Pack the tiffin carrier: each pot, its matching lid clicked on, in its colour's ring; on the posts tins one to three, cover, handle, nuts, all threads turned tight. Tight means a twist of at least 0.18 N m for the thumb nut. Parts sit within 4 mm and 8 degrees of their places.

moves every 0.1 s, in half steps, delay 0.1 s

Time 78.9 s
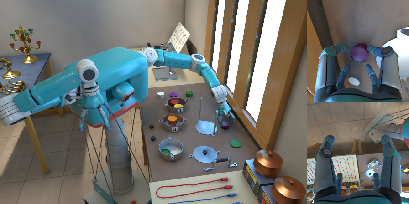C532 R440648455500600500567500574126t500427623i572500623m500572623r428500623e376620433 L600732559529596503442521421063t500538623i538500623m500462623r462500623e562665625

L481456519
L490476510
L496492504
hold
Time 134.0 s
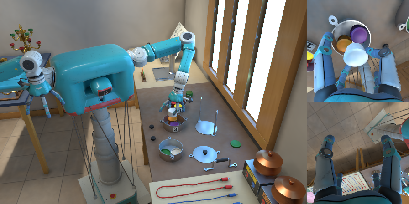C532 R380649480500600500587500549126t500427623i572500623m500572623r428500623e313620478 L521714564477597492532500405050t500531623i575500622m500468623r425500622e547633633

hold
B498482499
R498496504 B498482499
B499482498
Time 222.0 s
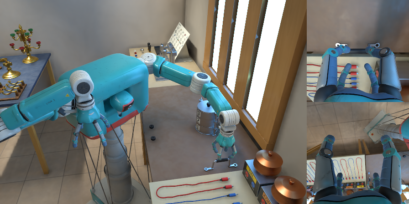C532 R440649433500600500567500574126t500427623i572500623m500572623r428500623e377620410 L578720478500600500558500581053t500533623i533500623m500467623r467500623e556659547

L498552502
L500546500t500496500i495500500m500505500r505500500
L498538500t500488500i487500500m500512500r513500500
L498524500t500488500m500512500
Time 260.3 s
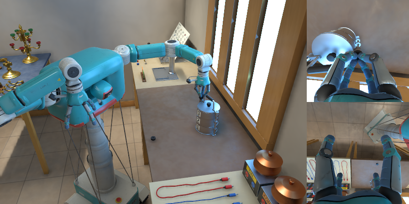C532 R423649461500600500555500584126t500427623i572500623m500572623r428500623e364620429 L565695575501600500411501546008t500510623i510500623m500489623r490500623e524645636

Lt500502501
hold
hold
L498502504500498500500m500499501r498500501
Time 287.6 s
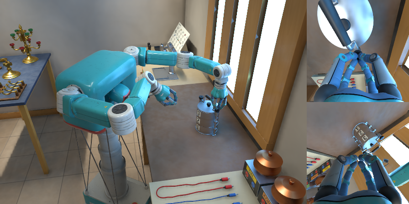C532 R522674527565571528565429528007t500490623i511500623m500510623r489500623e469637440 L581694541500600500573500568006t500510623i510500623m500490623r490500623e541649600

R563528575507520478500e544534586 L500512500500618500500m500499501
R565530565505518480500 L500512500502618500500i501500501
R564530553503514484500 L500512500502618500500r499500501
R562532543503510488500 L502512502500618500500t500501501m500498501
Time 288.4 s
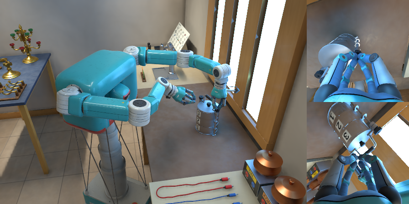C532 R549688550582554517553416512007t500490623i511500623m500510623r489500623e482652472 L581695541500600500555500416006t500509623i510500623m500490623r491500623e541648601

R556530510e502518536 L502512502500618500500
R550532508e501516532 L502512500502618500500r497500501
R536530506 L502512500502618500500m500498502
R520528503 L502512502500618500500t500503502i503500502
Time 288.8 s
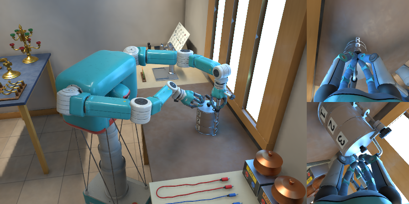C532 R561695552582554517553416512007t500490623i511500623m500510623r489500623e482655480 L581695541500600500471500404006t500509623i509500623m500490623r490500623e541647601

R508526502 L502512502500618500500r498500502
R502522500 L502512502502618500500t500503502
R500520500 L502512500502618500500
R500522500 L502512500500620500500t500504501
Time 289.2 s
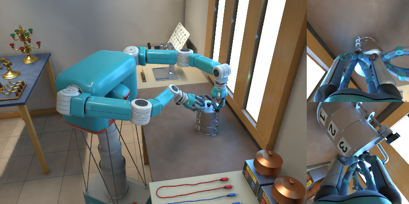C532 R562700553583554517552416512003t500494621i511500623m500510623r489500623e482659482 L581695541500600500408500460006t500509623i510500623m500491623r490500623e541646601

Rt500494503 L502514502500618500500i503500501m500497501
Rt500490505i499500500r501500500 L502514502502610500500
R502512500t500488506 L502514500502570500500i503500501m500496501
Rt500486507 L504512500500528502500i503500501
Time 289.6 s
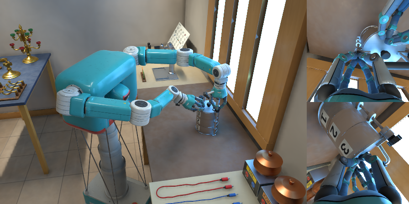C532 R562701553583554517552416512000t500498619i511500623m500510623r489500624e482660482 L581695541501600500408501538008t500511623i510500623m500490623r490500623e541646601

Rt500484507 Lr498500501
Rt500482507 Lt500502501
Rt500481508i499500499
Rt500479508 L502502500500496500500t500501501
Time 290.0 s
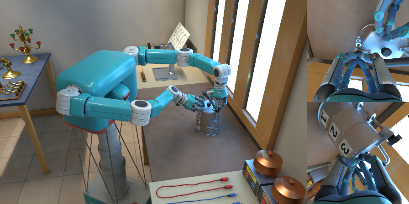C532 R562701553583554518552416512000t500498619i511500624m500510623r489500624e482660482 L581695541500600500410500543009t500512623i511500623m500489623r490500623e541646601

Rt500478509 L502494500500484500500m500498501
Rt500476509 L502492502500446500500
Rt500475509 L502494502500406500500t500499500i499500500m500501500r500500499
Rt500474509i499500500 L502496500500388500500t500498499i498500499m500502499r501500499
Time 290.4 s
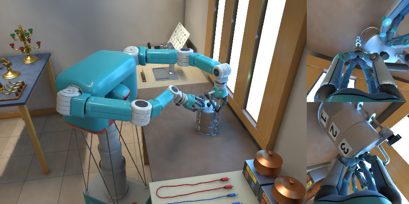C532 R562701553582554518552416512000t500497620i511500623m500510623r489500624e482659482 L581694541500600500403500524012t500513624i512500624m500487624r488500624e541645601

Rt500473509 L502498500500384500500
Rt500472509 L500498500498386500500
Rt500471509 L500500502498386500500
Rt500470509 L502500502500384500500
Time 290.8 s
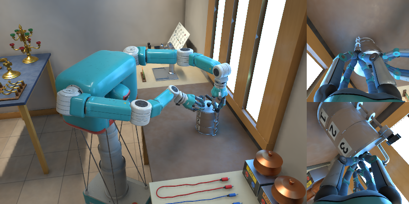C532 R562700553583554518552416512002t500495620i511500624m500510623r489500624e482659482 L581693541500600500424500435008t500511623i511500623m500489623r489500623e541645601

Rt500469509 L502500500500384500500e500510496
Rt500468509 L502498500500384500500
R500520500t500468509 L502500502500384500500
Rt500467509 L502500500498384500500
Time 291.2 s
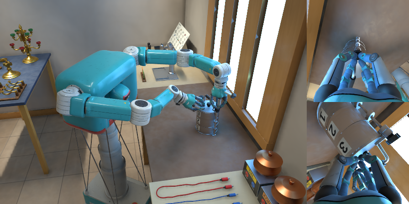C532 R562700553583553518552416512003t500493621i511500623m500510623r489500624e482659482 L581694541500600500490500401008t500511623i511500623m500489623r489500623e541646601

L500500500498384500500
Rt500467508 L502500500500384500500
Rt500467508 L502498500500384502500
Rt500466508 L502498500500384500500
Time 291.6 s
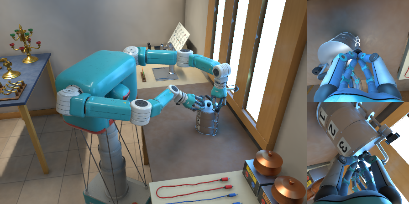C532 R562700553583553518552415512005t500492622i510500623m500510623r490500624e482659482 L581694541500600500570500428008t500511623i511500623m500489623r489500623e541647601

Rt500466507 L502500502500384500500
L502500500500384500500
L504500500500384500500
L502500500500384500500
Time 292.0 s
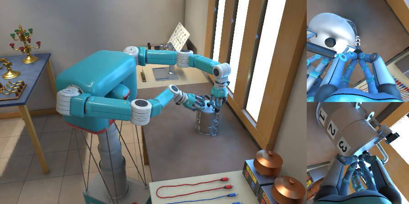C532 R562700553583553518552415512006t500491623i510500623m500510623r490500624e482659482 L581693541500600500598500518008t500511623i511500623m500489623r489500623e541647601

L502500502498384500500
L502500500498384500500
L502500500500384502500
L502500500500384502500e498512496
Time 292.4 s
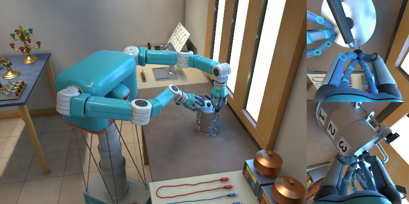C532 R562700553583553518552415512006t500491623i510500623m500510623r490500624e482659482 L581693541500600500550500586008t500511623i511500623m500489623r489500623e541648601

L502502502500392500500
L502510502500438500500
L502516500500494500500
L502512500500552500500
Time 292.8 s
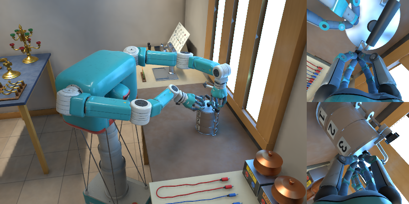C532 R562700553583553518552415512006t500491623i510500623m500510623r490500624e482659482 L581695541500600500493500600008t500511623i511500623m500489623r489500623e541650600

Rt500467507 L504510500500594500500
L504510500500614502500
L504510500502618500500
L504510500500618500500
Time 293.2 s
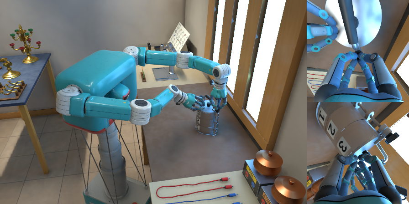C532 R562700553583553518552415512006t500491623i510500623m500510623r490500624e482659482 L581695541500600500557500582007t500510623i510500623m500490623r490500623e541649601

L504510500500618500500
L504510500502620500500i500500501r500500501
L504510500502620500500
L504510502500618502500t500501501m500499501
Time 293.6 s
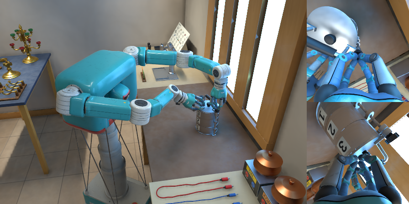C532 R562700553583553518552415512006t500491623i510500623m500510623r490500624e482659482 L581695541501600500600499509006t500510623i510500623m500490623r491500623e541648601

L504510502500618502500i501500501r498500501
L504510502500618500500i502500501
L504510500500618500500
L504510500502618500500t500502501m500499501
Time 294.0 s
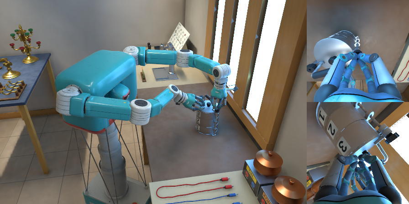C532 R562700553583553518552415512006t500491623i510500623m500510623r490500624e482659482 L581695541500600500571500430006t500509623i509500623m500490623r491500623e541647601

L504510500502618500500r498500501
L504510500500618500500i503500501r497500501
L504510500500618500500
L504510500502620500500
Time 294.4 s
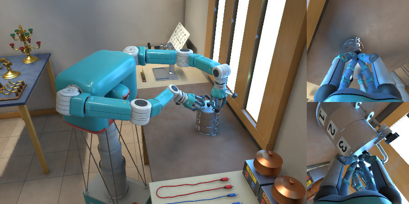C532 R562700553583553518552415512006t500491623i510500623m500510623r490500624e482659482 L581695541501600500493500400006t500509623i510500623m500490623r490500623e541646601

L504510500502620500500t500503501
L502510502500618502500
L504510502500618502500
L504510502502618500500m500498501
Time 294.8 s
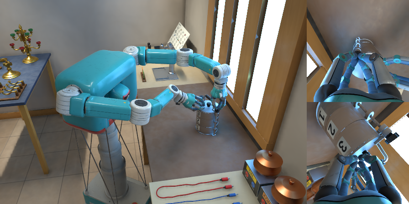C532 R562700553583553518552415512006t500491623i510500623m500510623r490500624e482659482 L581695541500600500426500433006t500510623i510500623m500491623r490500623e541646601

L504510502502618500500
L504510502500618500500
L504510502500610500500m500497502r498500502
L504510502502570500500i502500501
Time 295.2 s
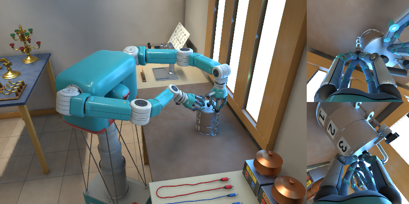C532 R562700553583553518552415512006t500491623i510500623m500510623r490500624e482659482 L581695541500600499403501523007t500511623i510500623m500490623r489500623e541645601

L504510502502528502500
Lt500502501m500497501
Lt500501501
L504508502500500500500t500499500i501500501
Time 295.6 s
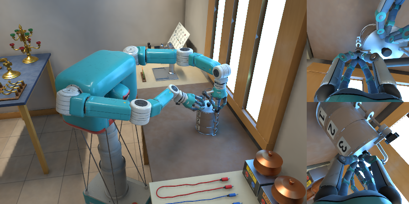C532 R562700553583553518552415512006t500491623i510500623m500510623r490500624e482659482 L581695541500600500410500543008t500512624i511500623m500490623r490500623e541645601

R500520500 L504500500500494500500t500498499m500497501
R500516500 L504494500500484500500r497500501
R500516500t500468507 L502492502500446500500m500499500
L500494502500406500500i499500500m500501500r500500499e500508500
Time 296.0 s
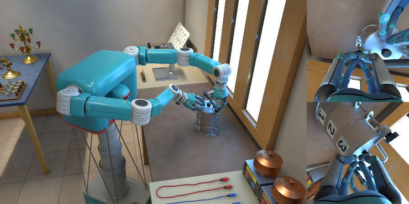C532 R562699553583554518552416512008t500488623i510500623m500510623r490500624e482658482 L581694541500600500406500533009t500511623i512500624m500488624r488500624e541645601

Rt500471506 L502498500500388500500i499500499m500502499
L502500500500386500500r502500499
Rt500472506 L502500500500384500500i499500499
Rt500473506 L500500500498384500500
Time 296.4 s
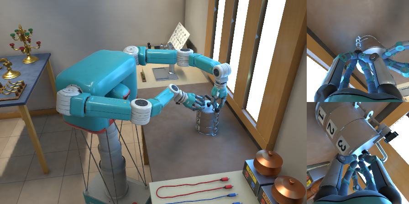C532 R562699553583553518552415512009t500488624i510500623m500510623r490500624e482658482 L581694541500600500407500462008t500510623i511500624m500489623r489500623e541646601

L500500500498384500500
Rt500474506 L502500502500384500500
Rt500475506 L502500502500384500500
L502498500498386500500
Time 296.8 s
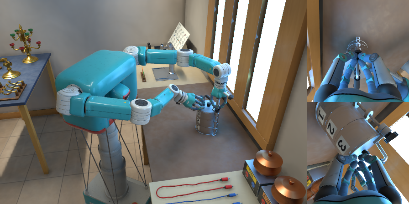C532 R562699553583553518552415512009t500488624i510500623m500510623r490500624e482658482 L581694541500600500479500402008t500510623i510500623m500489623r490500623e541646601

Rt500476506 L502498500498384500500
L500500500500384500500
Rt500477506 L500500500500384502500
R500518498 L502500500500386500500
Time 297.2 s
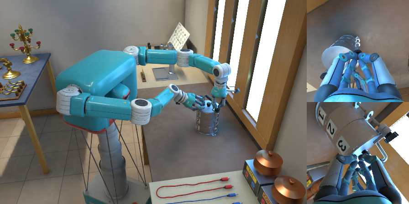C532 R562699553583553518552415512008t500488624i510500623m500510623r490500624e482658482 L581694541500600500562500421008t500510623i510500623m500489623r490500623e541646601

Rt500478506 L502500500500384500500
L500500500500384500500
Rt500479506 L500498500500384500500
Rt500479505 L502498500500384500500
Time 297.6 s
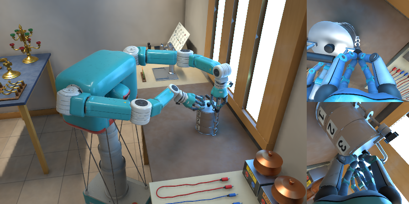C532 R562699553583554518552416512008t500489624i510500623m500510623r490500624e482658482 L581694541500600500600500496008t500510623i510500623m500489623r490500623e541647601

Rt500479505 L502500502498384500500
L502500502500382500500
Rt500480506 L502498502500384500500
L500498500500386500500
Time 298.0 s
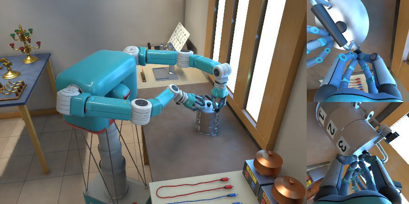C532 R562699553583554518552416512007t500489623i510500623m500510623r490500624e482658482 L581694541500600500567500574008t500510623i510500623m500489623r490500623e541647601

L500500500500384500500e498514500
L500502500500392500500
Rt500480506 L502510500500438500500
L502514500500492500500
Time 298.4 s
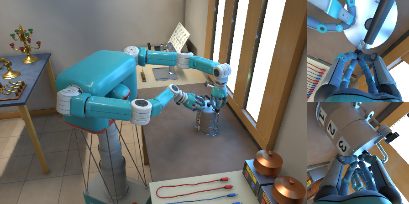C532 R562699553583554518552416512007t500490623i510500623m500510623r490500624e482659482 L581694541500600500495500600008t500510623i510500623m500489623r490500623e541649600

L500512500500552500500
Rt500481506 L500510502500596500500
L502510502500614502500
L502510502502616502500
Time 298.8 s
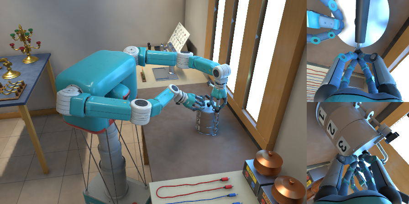C532 R562699553583554518552416512007t500490623i510500623m500510623r490500624e482659482 L581695541500600500539500592007t500510623i510500623m500490623r490500623e541649601

L502510502502618500500
L502510502500620500500
L502510502500620500500r499500501
L502510502502618500500t500501501i501500501m500499501
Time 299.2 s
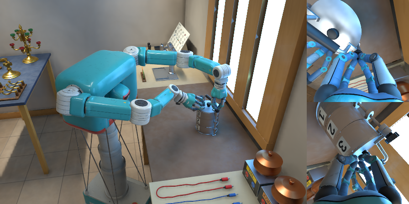C532 R562699553583553518552416512007t500490623i510500623m500510623r490500624e482659482 L581695541500600500592500540006t500510623i510500623m500490623r491500623e541648601

L502510500502618500500r498500501
L504510500500618500500
Rt500482507 L504510500500618500500
L502510502500618500500
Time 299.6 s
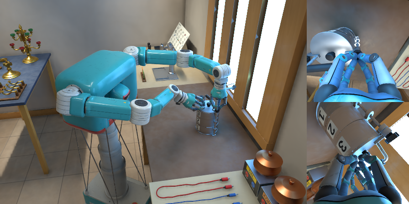C532 R562699553583553518552415512007t500490623i510500623m500510623r490500624e482659482 L581695541500600500585500447006t500509623i510500623m500490623r491500623e541647601

L502510502502618500500t500502501r497500501
Rt500481506 L502510500502618500500i502500501
L502510500502618500500
L502510500500618502500
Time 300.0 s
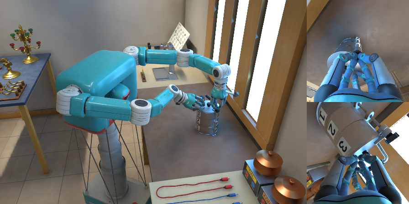C532 R562699553583553518552415512006t500491624i510500623m500510623r490500624e482659482 L581695541501600500525500403006t500509623i509500623m500490623r490500623e541646601

Rt500480505 L502510500500618502500m500498501
L502510500500618500500t500503501
L502510502500618500500i503500501
R500514500 L502508502502618500500
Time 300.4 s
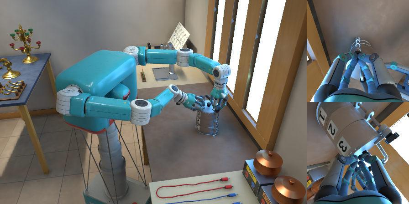C532 R562700553583553518552415512006t500491623i510500623m500510623r490500624e482659482 L581695541500600500442500418006t500509623i510500623m500490623r489500623e541646601

L502508502502618500500t500501501r498500502
L502508500500620500500t500499500m500497502
L502508502500620500500i503500502
L502508502502610500500
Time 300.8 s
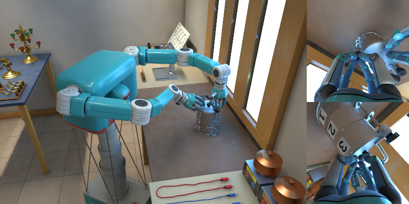C532 R562699553583554517552416512006t500490623i510500623m500510623r490500624e482659482 L581695541500600499400500503008t500511624i510500623m500490623r490500623e541645601

L504508500502570500500
Lt500499499
L502510502500506502500r497500501
Rt500480505
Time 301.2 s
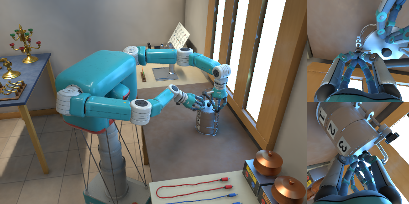C532 R562699553583553517552416512006t500490623i510500623m500510623r490500624e482659482 L581695541500600500409501542008t500512624i510500623m500490623r490500623e541645601

Lt500497498m500496501r496500501
L502508502
L502500502500496500500
L502492502500484500500r497500502
L502492500500446500500t500498500
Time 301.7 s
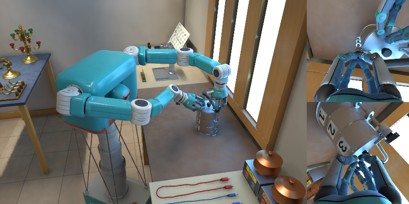C532 R562700553583554518552416512006t500490622i510500623m500510623r490500624e482659482 L581695541500600499409500542008t500510623i510500623m500489623r489500623e541645601

Rt500480507 L500494500500406500500t500501501i500500499m500501500r502500500
L500498500500388500500i498500499m500502499r503500499
Rt500480507 L502498502500384500500m500503499e500510498
L502498500500384500500
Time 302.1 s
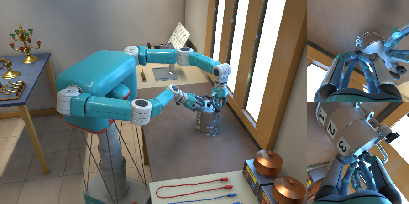C532 R562699553583554518552416512007t500490623i510500623m500510623r490500624e482659482 L581694541500600500401500484009t500510623i512500624m500488624r488500624e541644601

L500500500500384500500r501500499
L500500500500384500500
L500500502498384500500
L500500502498384500500
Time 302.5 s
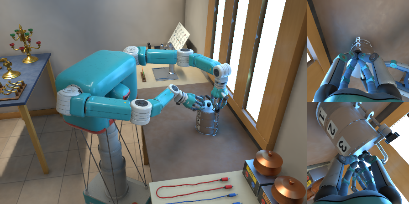C532 R562699553583554518552416512007t500490623i510500623m500510623r490500624e482659482 L581694541500600500449500414007t500510623i510500623m500490623r490500623e541646601

L500498500500384500500
L500498500500384500500
L502498500500386500500
L502500502500386500500
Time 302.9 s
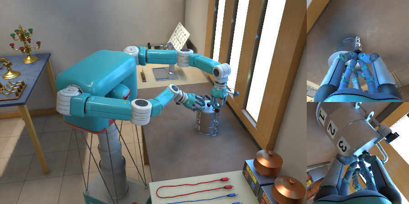C532 R562699553583554518552416512007t500490623i510500623m500510623r490500624e482659482 L581694541500600500533500406007t500510623i510500623m500490623r490500623e541646601

L500498500498384500500
L500498500498384500500
L502500500500384500500
L500500500500384500500
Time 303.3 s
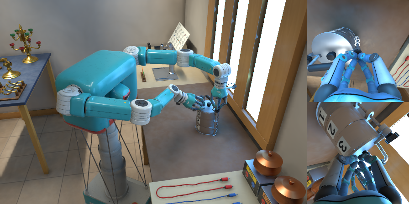C532 R562699553583554518552416512007t500490623i510500623m500510623r490500624e482659482 L581694541500600500589500454007t500510623i510500623m500490623r490500623e541646601

Rt500481506 L500498500500384500500
L502498502500386500500
L500498500498386500500
L500500500498384500500
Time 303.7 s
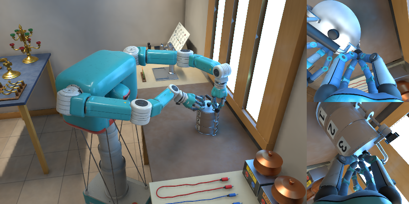C532 R562699553583554518552416512007t500490623i510500623m500510623r490500624e482659482 L581694541500600500588500548007t500510623i510500623m500490623r490500623e541647601

L502500502500382500500
L502500500500384502500
L500500500500392502500
L500508502500438500500
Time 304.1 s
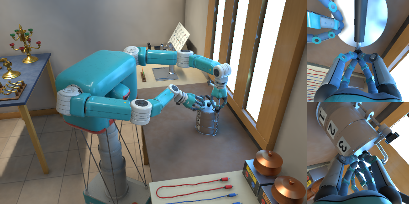C532 R562699553583554518552416512007t500490623i510500623m500510623r490500624e482659482 L581694541500600500519500598007t500510623i510500623m500490623r490500623e541648601

L500516502500494500500
L502512500500552500500
L502510502500594500500
L502510502500614500500e502508500
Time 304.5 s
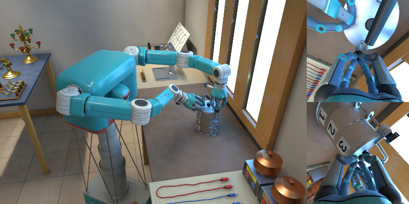C532 R562699553583554518552416512007t500490623i510500623m500510623r490500624e482659482 L581695541500600500501500600007t500510623i510500623m500490623r490500623e541648601

L502510502502618500500e500506500
L504510502502618500500m500499501e500504498
L504510500500618500500i501500501r499500501
L504510500500618500500
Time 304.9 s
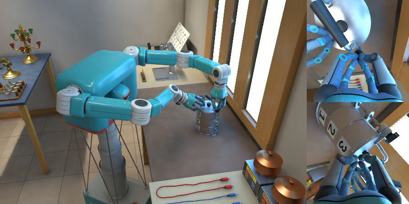C532 R562699553583553518552415512006t500490623i510500623m500510623r490500624e482659482 L581695541500600500580500559006t500510623i510500623m500490623r490500623e541648601

L504510502502618500500t500501501m500498501
L504510502502620500500i502500501
L504510502500618500500r498500501
L504510502500618500500
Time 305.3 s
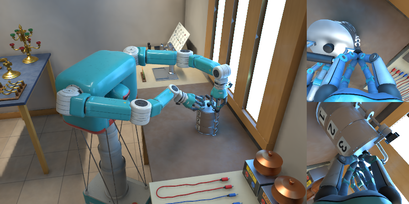C532 R562699553583553518552415512007t500490623i510500623m500510623r490500624e482659482 L581695541500600500597500476006t500510623i510500623m500490623r491500623e541647601

L504510502500618500500
L504510500500618500500r497500501
L504510500500618500500t500502501
L502510500502618500500m500498501
